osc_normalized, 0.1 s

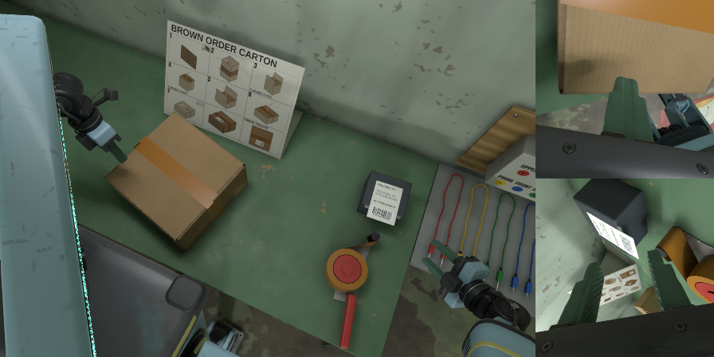R 452 -549 144, 57 62 -54, -67 -3 -74, 44. L 340 246 217, -9 -33 -94, -25 -90 34, 0. Base. Camera 101 -272 1054, 37 17 -91, 42 -91 0

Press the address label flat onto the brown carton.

[0.040, 0.094, -0.038, 0.000, 0.001, 0.014, 0.39, 0.000, 0.000, 0.000, 0.000, 0.000, 0.000, 1.00, 0.000, 0.000, 0.000]
